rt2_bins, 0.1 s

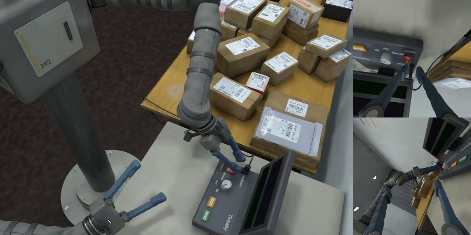R 527 -115 160, 30 93 22, 55 2 -84, 124. L 688 127 76, 66 9 -74, -15 99 -1, 22. Camera 786 -348 878, -36 50 -79, 82 58 0

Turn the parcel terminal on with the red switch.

0 128 128 128 128 128 128 0 128 128 125 128 128 128 209
